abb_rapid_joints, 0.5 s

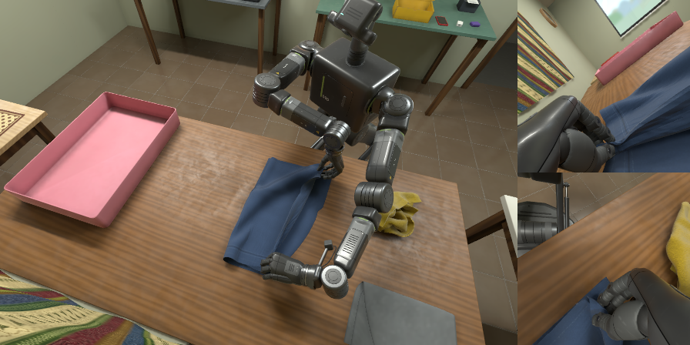R joints 103 -14 -93 92 99 -79 -35, 297 162 52, 35 -31 -88, -67 57 -47, 0, tips 17 42 125, 23 58 126, 4 56 126, -13 51 122, -28 52 109. L joints 75 31 -29 26 106 -74 -84, 703 315 40, 28 -44 -86, -48 71 -52, 0, tips 15 -38 124, 22 -51 126, 4 -47 124, -12 -47 122, -28 -49 109. Torso joints 185. Base. Camera 873 459 870, -36 -44 -82, -79 62 2
T_ROB_R: MoveAbsJ [102.7,-14.0,-93.2,91.8,98.7,-78.7,-34.7], vmax, fine, tool0;
T_ROB_R: g_MoveTo 0.0;
T_ROB_R: Set_thumb [17.1,42.1,124.8];
T_ROB_R: Set_index [23.0,58.0,125.6];
T_ROB_R: Set_middle [3.9,55.9,125.6];
T_ROB_R: Set_ring [-12.8,51.0,121.9];
T_ROB_R: Set_little [-27.9,51.8,109.3];
T_ROB_L: MoveAbsJ [74.8,31.0,-28.6,26.1,105.8,-74.1,-83.6], vmax, fine, tool0;
T_ROB_L: g_MoveTo 0.0;
T_ROB_L: Set_thumb [15.2,-38.1,123.8];
T_ROB_L: Set_index [21.6,-50.8,125.8];
T_ROB_L: Set_middle [4.4,-46.9,124.3];
T_ROB_L: Set_ring [-12.4,-47.3,122.0];
T_ROB_L: Set_little [-27.7,-48.9,109.4];
Set_torso [185.3];
Set_base [0.0,0.0,0.0];

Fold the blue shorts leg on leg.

T_ROB_R: MoveAbsJ [99.7,-14.2,-92.6,91.9,95.8,-79.8,-34.2], vmax, fine, tool0;
T_ROB_R: Set_thumb [22.1,85.4,96.4];
T_ROB_R: Set_index [19.0,33.4,113.7];
T_ROB_R: Set_middle [4.8,42.1,118.8];
T_ROB_R: Set_ring [-12.7,50.9,121.7];
T_ROB_R: Set_little [-27.9,52.8,109.3];
T_ROB_L: MoveAbsJ [74.0,31.0,-28.4,26.6,105.8,-73.3,-83.5], vmax, fine, tool0;
T_ROB_L: Set_thumb [21.6,-79.9,98.9];
T_ROB_L: Set_index [17.9,-23.2,110.6];
T_ROB_L: Set_middle [5.2,-36.9,118.7];
T_ROB_L: Set_ring [-12.3,-47.9,121.9];
T_ROB_L: Set_little [-27.5,-49.3,109.3];
